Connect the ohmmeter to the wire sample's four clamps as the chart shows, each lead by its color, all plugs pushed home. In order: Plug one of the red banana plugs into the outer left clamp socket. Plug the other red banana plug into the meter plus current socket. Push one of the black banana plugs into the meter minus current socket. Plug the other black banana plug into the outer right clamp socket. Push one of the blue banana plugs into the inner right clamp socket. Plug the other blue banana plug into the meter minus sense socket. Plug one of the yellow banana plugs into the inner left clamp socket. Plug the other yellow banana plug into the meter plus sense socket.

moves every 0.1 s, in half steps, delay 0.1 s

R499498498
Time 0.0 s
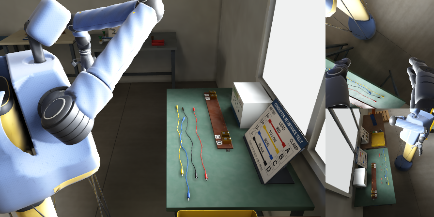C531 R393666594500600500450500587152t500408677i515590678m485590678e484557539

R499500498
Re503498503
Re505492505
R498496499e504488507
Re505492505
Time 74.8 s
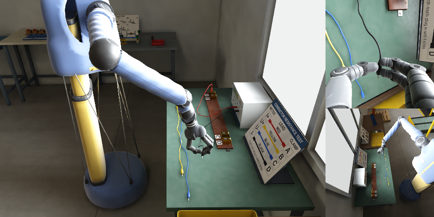C531 R549737526538592493588461471003t500485660i515509660m485512661e441586494

R539476567531534457500t500513492
R537486567533532457500
R537494567535530458500t500514491i500490494m500487493
R537500569537528457500
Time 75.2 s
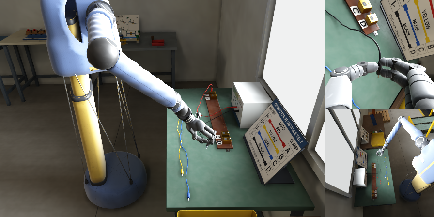C531 R558732540562578498563448442003t500485660i515509660m485512661e440586494

R537502567541526458500
R540504565543524458500
R540504565543522458500
R540504565543520458500e565596533
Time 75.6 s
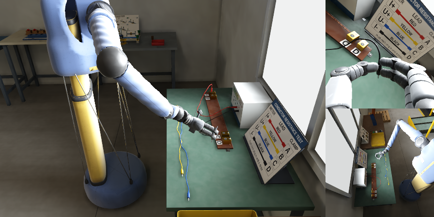C531 R567732554582558504535455418003t500485660i515509660m485512661e448597497

R542504564545516459500
R550504566547514459500
R549516562544512463500
R553526557539508465500
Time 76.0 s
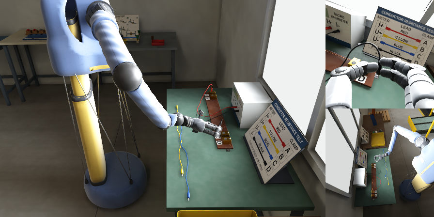C531 R577732567594532508515479403003t500485660i515509660m485512661e461617504

R548536543528504475500
R537540523e537570546
R526532510504502495500
R515520504
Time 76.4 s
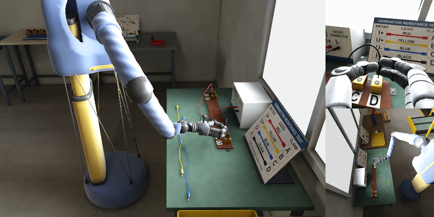C531 R587739575598514510510497401003t500485660i515509660m485512661e470637515

R505510504
R501504504
hold
hold
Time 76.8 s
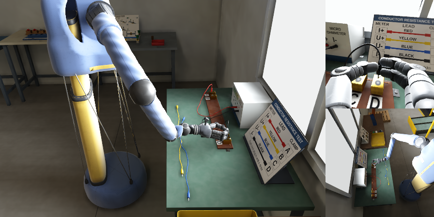C531 R590742576599513509509497400003t500485660i515509660m485512661e472640518

hold
hold
R494500500
R490504499
R490506499
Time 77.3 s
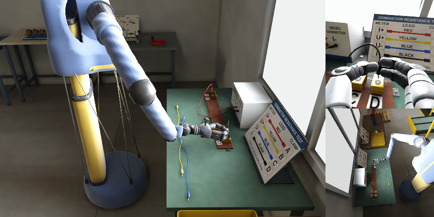C531 R590743576599514509509497400003t500485660i515509660m485512661e472641518

R492506500
R496506501
R498506501
R501504502
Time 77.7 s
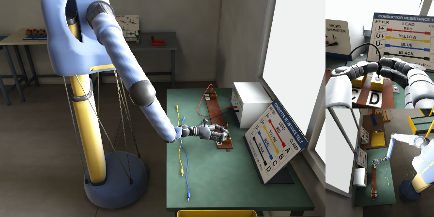C531 R589745575599513509509497400003t500485660i515509660m485512661e472642518

R503502503
R504502501
R501504502
R498504501
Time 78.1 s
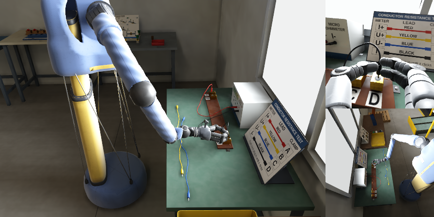C531 R590746575599513509509497400003t500485660i515509660m485512661e472643519

R496506501
R498504501
hold
hold
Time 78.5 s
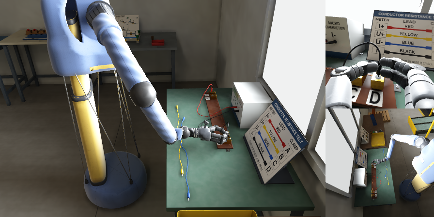C531 R590747576599513509509497400003t500485660i515509660m485512662e472644520

hold
R498502501
R496508501
R496512501
R498512501
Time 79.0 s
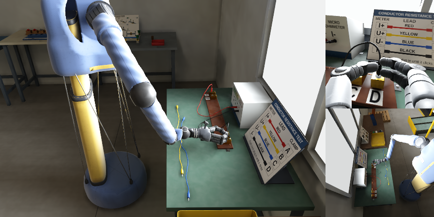C531 R590748576599513509509497400003t500485660i515509660m485512662e472645520

R498512501
R498514501
R498512501
R496510501
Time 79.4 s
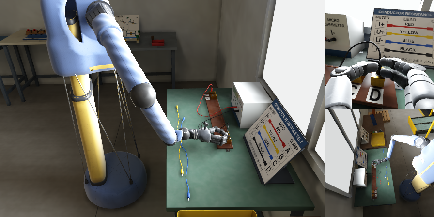C531 R590750576599513509509497400002t500485660i515509660m485512661e472647521

hold
hold
R496504501
R496498501e506496502
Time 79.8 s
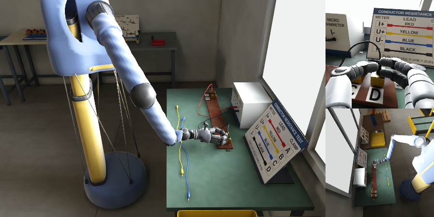C531 R590750576599513509509498400002t500485660i515509660m485511661e472647522

R498496501
R497494503
hold
hold
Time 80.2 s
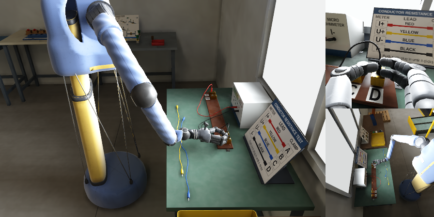C531 R590750576599514509509497400002t500485660i515509660m485511662e473646521

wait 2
R496492501
hold
R498492501
hold
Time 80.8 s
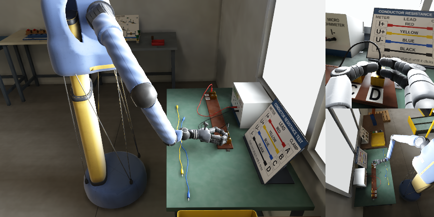C531 R590750576599513509509497400002t500485660i515509660m485511662e473646521

hold
R497494503t500513492i500492495m500489493
R497496503t500504495i500500498m500497496
Rt500495499i500510500m500507498
R496496501t500491500i500510500m500510498
R494498500t500490502i500512501m500511500
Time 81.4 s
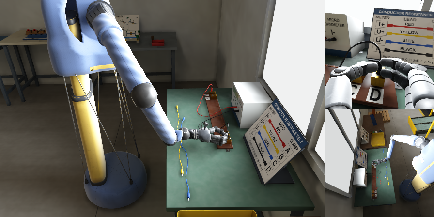C531 R590750576599513509509497400005t500485658i515511659m485513660e473646521

Rt500495500i500507500m500506500
Ri500503500
Rt500501499
hold
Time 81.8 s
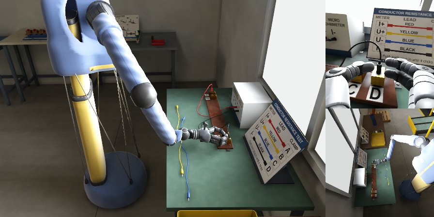C531 R589750576599513509509497400023t500476659i515522660m485522660e473646521

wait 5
R498498501
hold
hold
hold
R479490500498500506500t500498500i500502500m500501500
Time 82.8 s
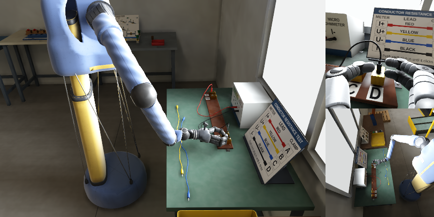C531 R589750576599513509509497400022t500477658i515522660m485522660e473646521

R459484499498500514500
R431474493498500522500
R411468491498500530500
R397462481492498537500e450384434
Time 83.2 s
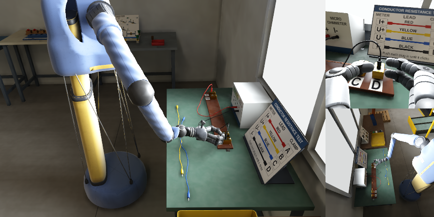C531 R581748575597523508509497400025t500475658i515524660m485523660e469638515

R394460472485496539500e444368434
R408462449476490541500
R425468429466484540500
R440470410458476538500
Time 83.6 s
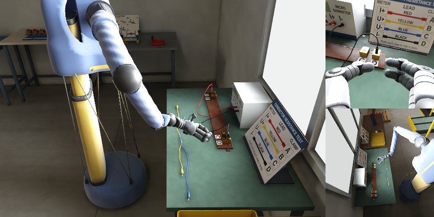C531 R561742568587548506513489401026t500475659i515524660m485523660e457613502

R450474405457472536500
R456476398459470536500
R458480399460468537500
R459484397462464539500
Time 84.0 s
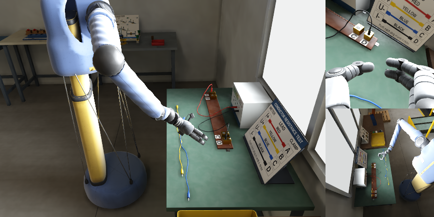C531 R549738549572569502535466413026t500475659i515524660m485523660e442591495

R458490399464464540500
R461496397466462540500
R460502399468460539500
R460512399470460539500
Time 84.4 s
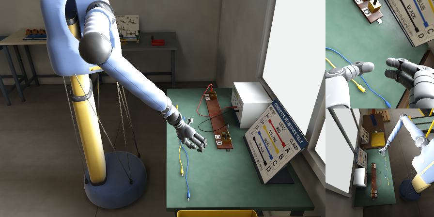C531 R540737527552585497565458437026t500475658i515524660m485523660e433579493

R460522399472460540500
R462532400476458541500
R461540402478458542500
R463550404482460541500
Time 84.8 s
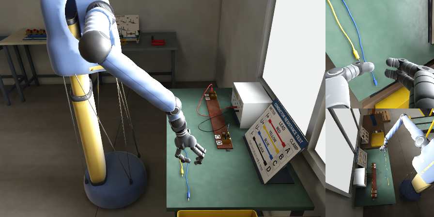C531 R532742506529595492590470468026t500475658i515524660m485523660e435579493

R466556407485462537500
R477556427490472526500
R489552451494486515500
R494538471
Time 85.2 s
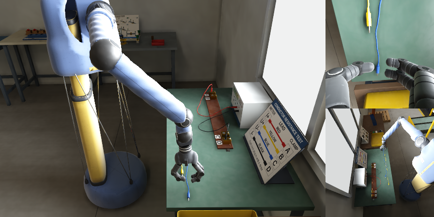C531 R525754487508599487599491495026t500475658i515524660m485523660e443588495

R496524484
R498510491
hold
hold
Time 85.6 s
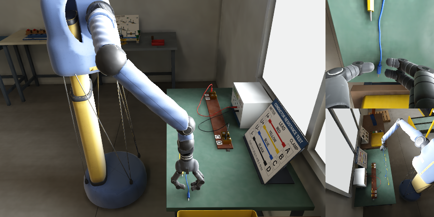C531 R524760483506599486600494497026t500475658i515524660m485523660e446593496

R498498501
hold
hold
hold
R498500499
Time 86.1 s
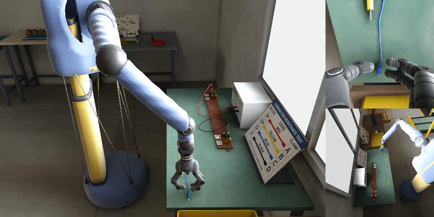C531 R525761483506599486600494497026t500475658i515524660m485523660e447593496

R499504498
R499506496
R498504493
R498504493
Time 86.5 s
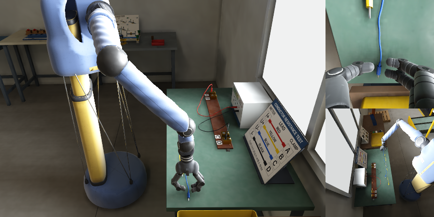C531 R525762482506599486600494497026t500475658i515524660m485523660e447594496

R497506495
R499506496
R500506494
R500504494
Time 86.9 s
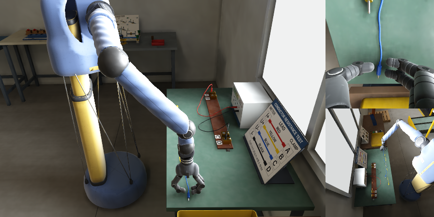C531 R525764480506599486600494497026t500475658i515524660m485523660e448595496

R497504495
R497504497
R497502497
R499500498
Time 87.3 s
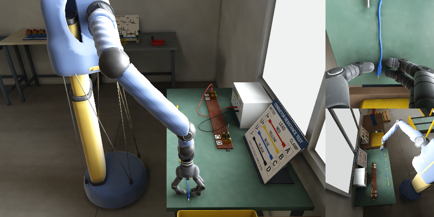C531 R525766479506599486600494497026t500475658i515524660m485523660e449596497

R499500496
R499502496
R499504496i500500501
R497496503
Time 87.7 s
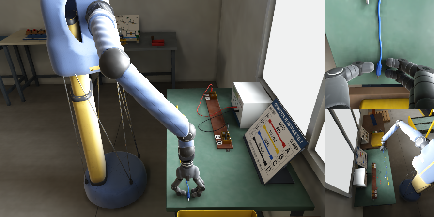C531 R525766478506599486600494497025t500475658i515523659m485523660e449597497

hold
Rt500500501
hold
Ri500501501
hold
